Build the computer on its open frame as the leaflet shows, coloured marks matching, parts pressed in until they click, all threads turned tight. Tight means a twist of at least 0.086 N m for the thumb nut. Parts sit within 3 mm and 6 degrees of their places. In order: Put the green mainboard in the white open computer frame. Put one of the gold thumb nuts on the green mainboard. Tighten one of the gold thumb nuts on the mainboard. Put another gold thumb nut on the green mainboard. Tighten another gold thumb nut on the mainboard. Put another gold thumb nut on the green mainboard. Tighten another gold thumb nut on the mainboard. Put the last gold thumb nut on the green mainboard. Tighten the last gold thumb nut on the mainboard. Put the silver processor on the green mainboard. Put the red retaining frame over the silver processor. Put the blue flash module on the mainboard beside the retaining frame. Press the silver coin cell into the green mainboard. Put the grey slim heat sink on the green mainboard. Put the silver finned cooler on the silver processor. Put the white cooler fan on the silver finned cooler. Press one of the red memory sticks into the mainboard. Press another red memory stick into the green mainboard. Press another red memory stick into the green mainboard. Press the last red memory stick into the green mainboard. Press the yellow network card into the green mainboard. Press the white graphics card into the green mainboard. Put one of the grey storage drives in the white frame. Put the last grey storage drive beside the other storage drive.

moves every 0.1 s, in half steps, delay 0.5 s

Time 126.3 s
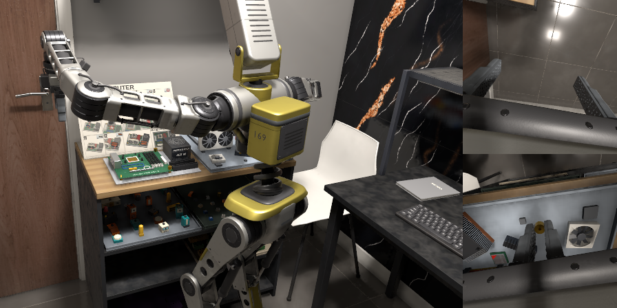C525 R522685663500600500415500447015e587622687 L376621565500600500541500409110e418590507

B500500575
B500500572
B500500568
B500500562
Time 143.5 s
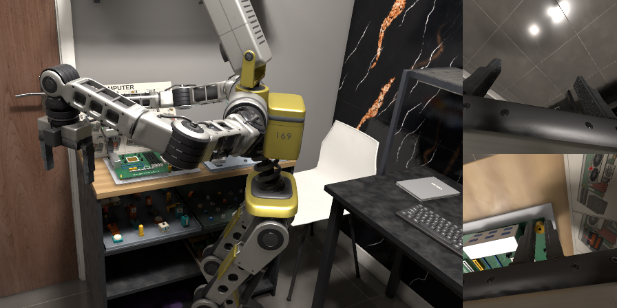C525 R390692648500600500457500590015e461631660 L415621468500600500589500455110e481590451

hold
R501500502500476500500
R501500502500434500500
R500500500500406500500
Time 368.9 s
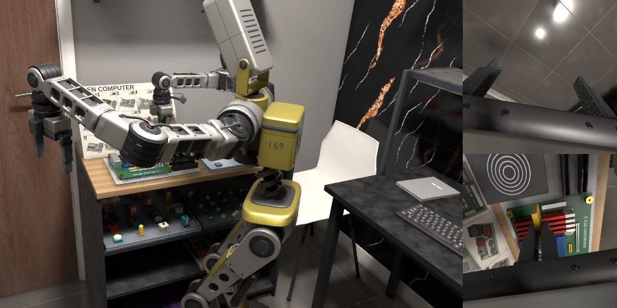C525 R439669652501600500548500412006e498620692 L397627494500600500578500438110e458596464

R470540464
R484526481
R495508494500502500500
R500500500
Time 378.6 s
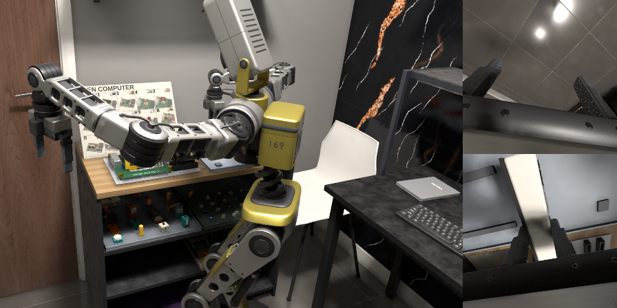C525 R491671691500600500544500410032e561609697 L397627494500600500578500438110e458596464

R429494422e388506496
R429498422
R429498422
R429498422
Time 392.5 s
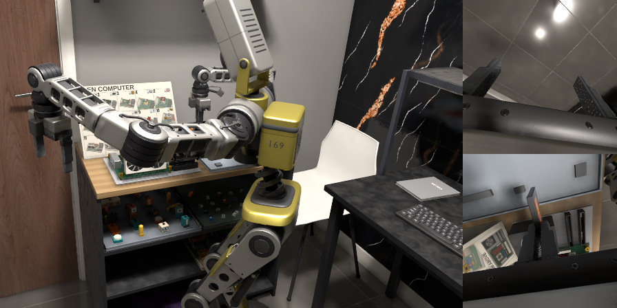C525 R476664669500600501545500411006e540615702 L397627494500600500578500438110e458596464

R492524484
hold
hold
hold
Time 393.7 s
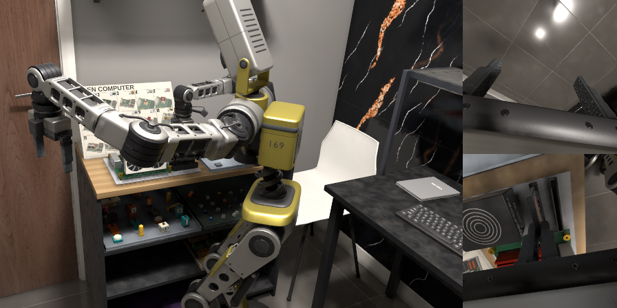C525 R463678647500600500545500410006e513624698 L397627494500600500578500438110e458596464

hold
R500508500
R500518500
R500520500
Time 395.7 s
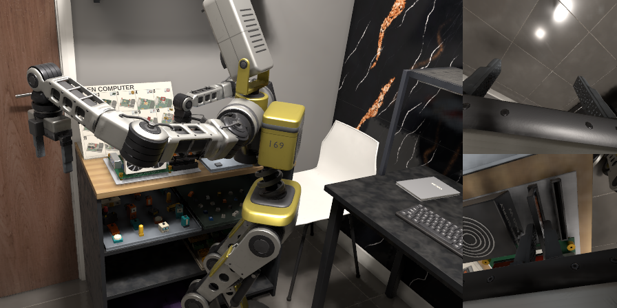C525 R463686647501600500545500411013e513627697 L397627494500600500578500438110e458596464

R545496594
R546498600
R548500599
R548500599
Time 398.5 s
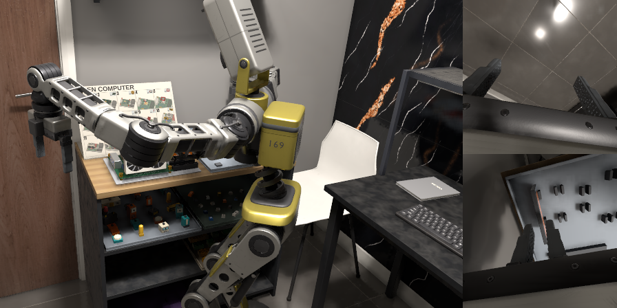C525 R519676766500600500545500411019e548614701 L397627494500600500578500438110e458596464

R500532500
R500528500
R500526500
R500516500
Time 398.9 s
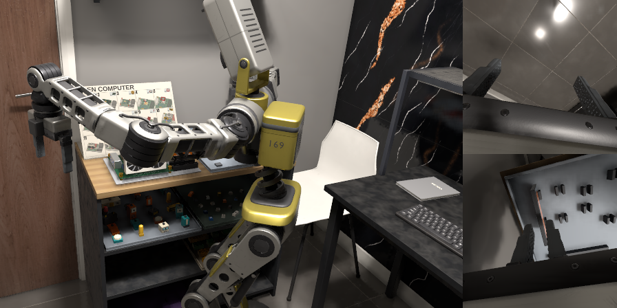C525 R519679766500600500545500411019e547614701 L397627494500600500578500438110e458596464

R500504500
hold
hold
R500500500500500500481
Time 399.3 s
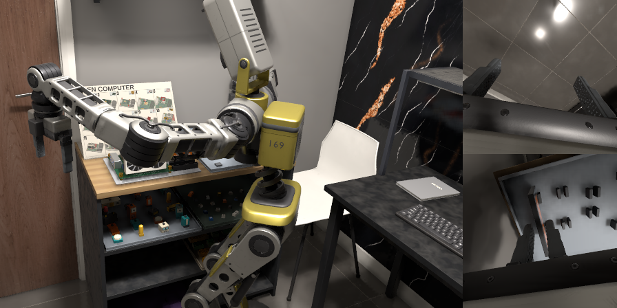C525 R519686766500600500545499411019e545616701 L397627494500600500578500438110e458596464

hold
hold
hold
R500498500
R500486500
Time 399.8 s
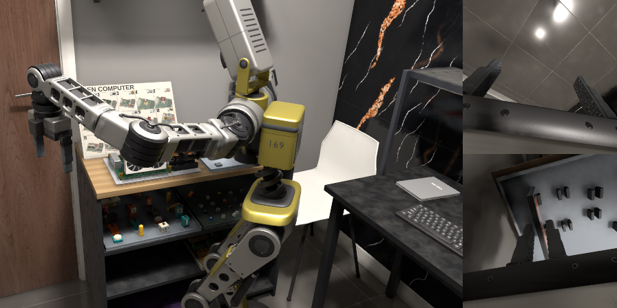C525 R519687766500600500545500411014e545617701 L397627494500600500578500438110e458596464

R500472500
R500470500
R500474500
R500484500
hold
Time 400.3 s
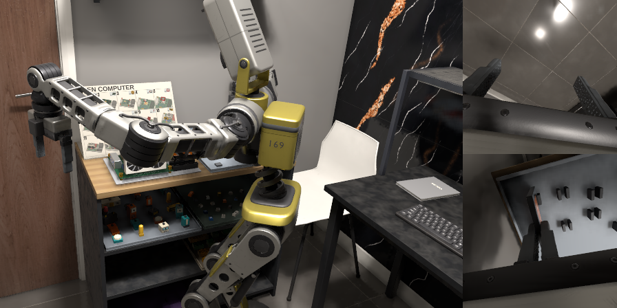C525 R519687766500600500545499411006e545617701 L397627494500600500578500438110e458596464

hold
hold
R491486482
R482470460
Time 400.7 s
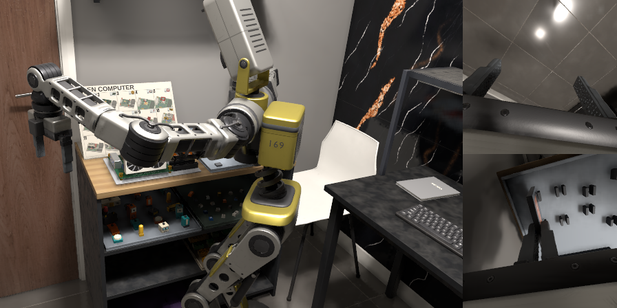C525 R519681766500600500545500411006e546615701 L397627494500600500578500438110e458596464

R474470435
R466478416e562480482
R462484407e551486481
R460486404e541490484
R459488402
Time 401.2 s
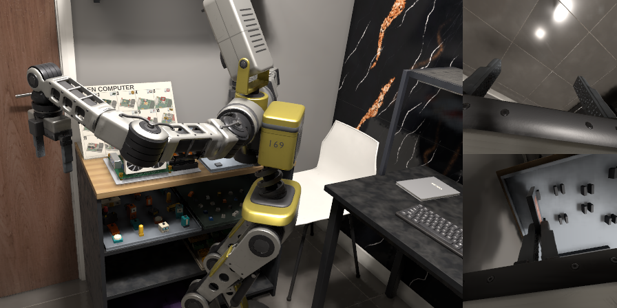C525 R518679765500600500545500411006e549614700 L397627494500600500578500438110e458596464

R457488403
R460488404
R460488404
R460488404500500500500
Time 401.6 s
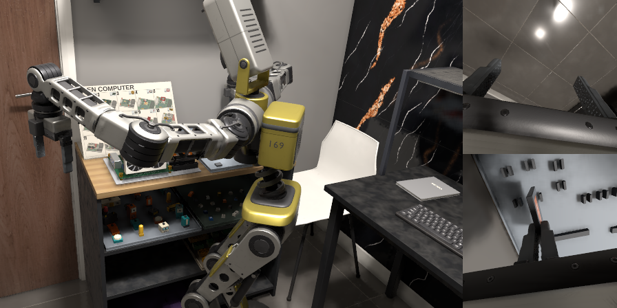C525 R511674748500600501545500411006e561609697 L397627494500600500578500438110e458596464

R457488403
R457488403
R457488403
R460488404
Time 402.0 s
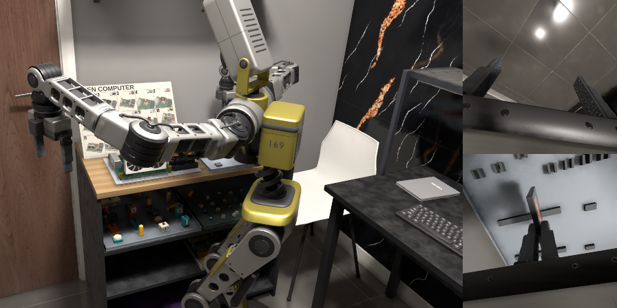C525 R503671729500600500545500411006e566607694 L397627494500600500578500438110e458596464

R460488404
R458488405
R458488405
R460488404
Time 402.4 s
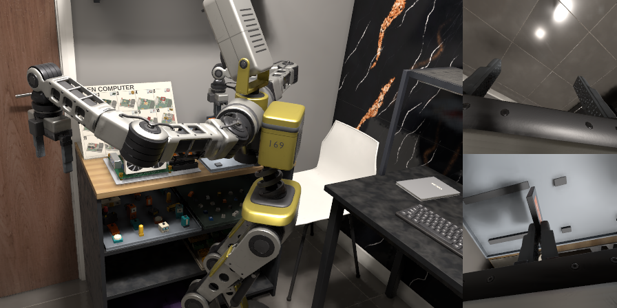C525 R495669708500600501545501411006e565608695 L397627494500600500578500438110e458596464

R460488404
R460490404e402518510
R459494406
R461502410
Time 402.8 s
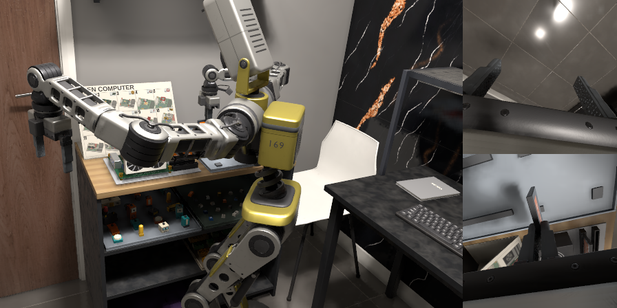C525 R485666684500600501545501411006e555611699 L397627494500600500578500438110e458596464

R466518416
R473540433
R478556448
R485556467
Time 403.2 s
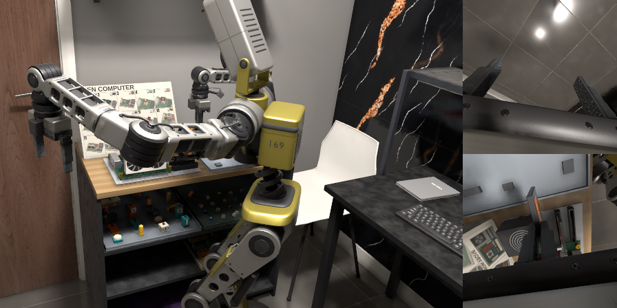C525 R476663662500600501545501411006e535616702 L397627494500600500578500438110e458596464

R493546481
R497526490
hold
hold
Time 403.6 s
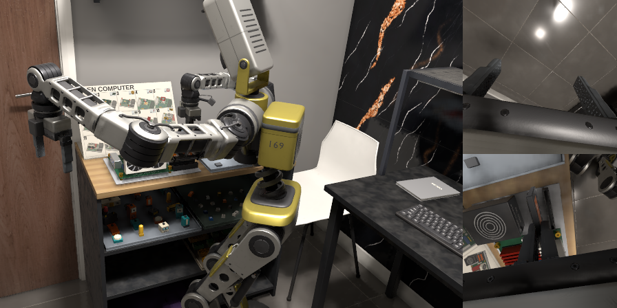C525 R469667644501600501545501411006e514621699 L397627493500600500578500438110e458596464

hold
hold
R498506501
R499514503
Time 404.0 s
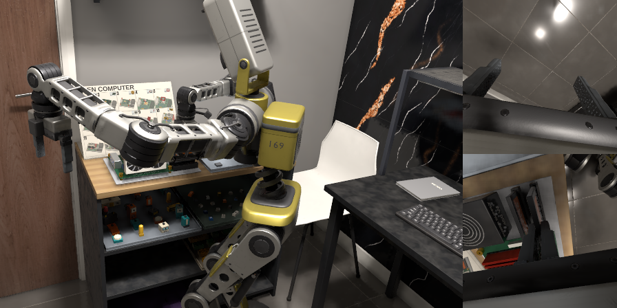C525 R467677639500600500545500411006e510626696 L397627494500600500578500438110e458596464

R501516502
R500512500
R500510500
R500508500
R500506500
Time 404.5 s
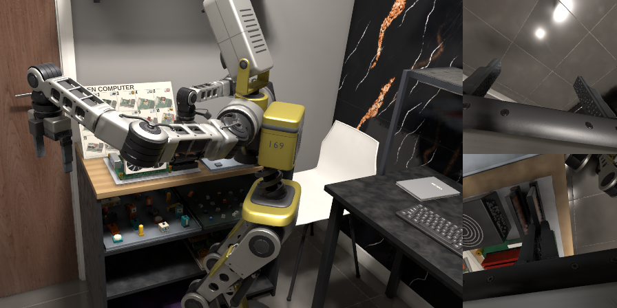C525 R466678639500600500545500411006e510626696 L397627494500600500578500438110e458596464

hold
hold
hold
R500508500
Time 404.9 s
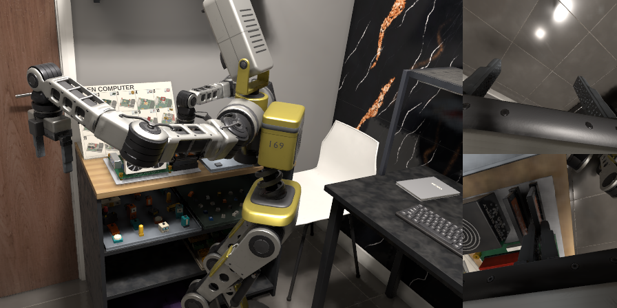C525 R466681639500600500545500411006e510627696 L397627494500600500578500438110e458596464

R500518500
R500520500
R500514500
R500512500
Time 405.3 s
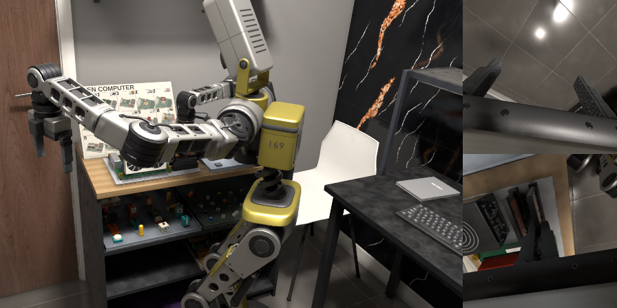C525 R466681639500600500545500411006e510627696 L397627494500600500578500438110e458596464

R500510500
hold
hold
R500504500500500500510
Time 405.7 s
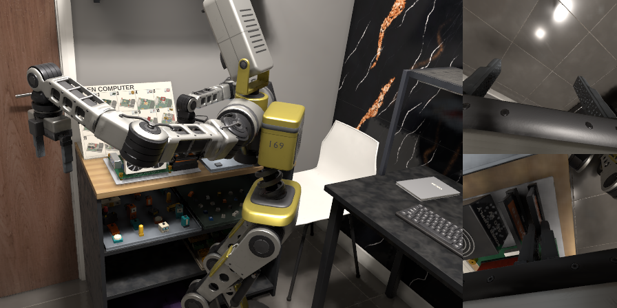C525 R466685639500600500545500411006e510629696 L397627494500600500578500438110e458596464

R500504500500500500507
R501498502
R500474500
R502450499500500500515
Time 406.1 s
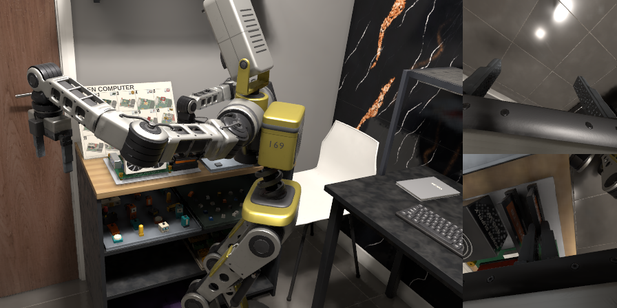C525 R466686639500600500545500411006e511629696 L397627494500600500578500438110e458596464

R513432498
R527422495500500500540e507462510
R540416491500500500528
R547418492500500500515
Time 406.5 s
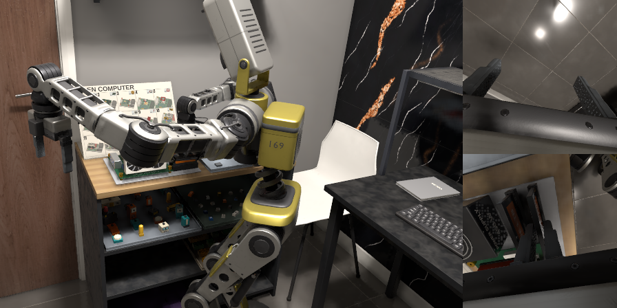C525 R466685639500600500545500411013e511629696 L397627494500600500578500438110e458596464

R541434493
R531454495501500497500
R517476498
hold
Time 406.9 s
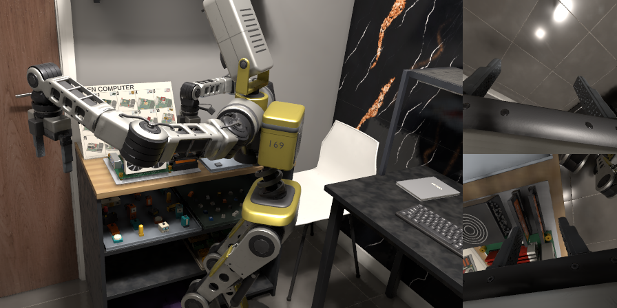C525 R470670638499600500545500411056e511623697 L397627494500600500578500438110e458596464

hold
hold
hold
hold
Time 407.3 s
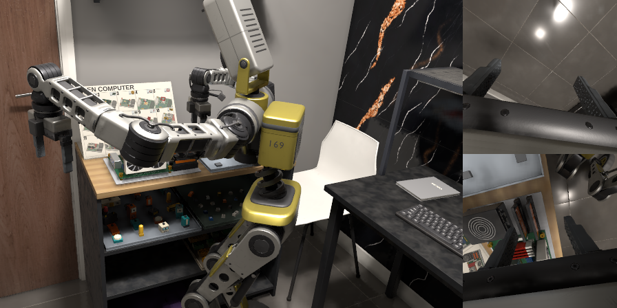C525 R478657637499600501545501411070e513617699 L397627494500600500578500438110e458596464

hold
hold
hold
hold
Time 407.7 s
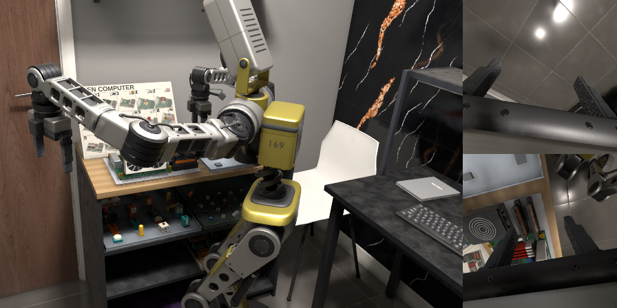C525 R479657637500600501545500411070e513616699 L397627494500600500578500438110e458596464

hold
hold
hold
hold
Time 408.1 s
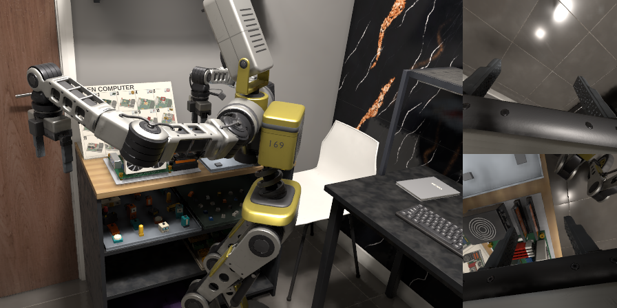C525 R479657637500600501545500411070e513616699 L397627494500600500578500438110e458596464

done
